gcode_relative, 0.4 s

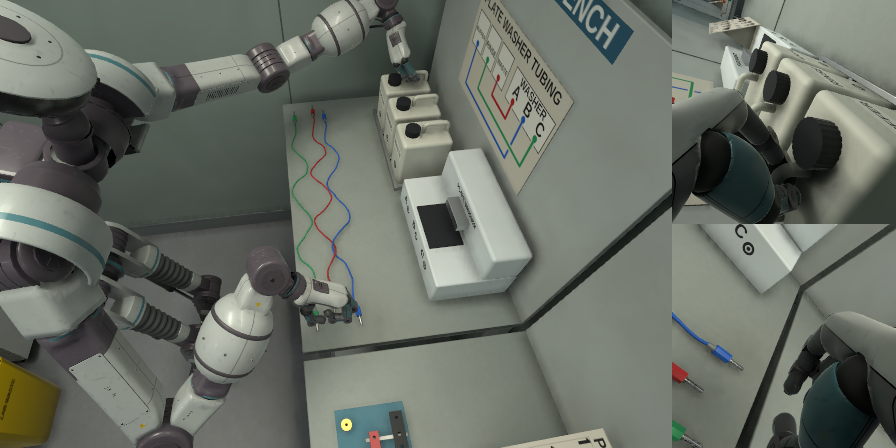R 572 -203 964, 7 -31 -95, 99 12 3, 11, tips 24 36 133, 26 80 136, 8 54 93. L 843 650 1063, 56 1 -83, -1 100 0, 2, tips 24 -47 152, 29 -66 153, 6 -73 155. Base. Camera 593 -540 1894, -1 56 -83, 100 1 -1

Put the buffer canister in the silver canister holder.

T1 G91 G1 X0.0 Y0.0 Z0.0 A0.0 B0.0 C0.0 S10.9
T2 G91 G1 X-9.9 Y0.1 Z18.0 A0.0 B0.0 C0.0 S41.1
T2 M100 (thumb) -2.6 16.9 0.6
T2 M100 (index) 0.9 -24.6 -0.1
T2 M100 (middle) 0.0 -14.5 0.0
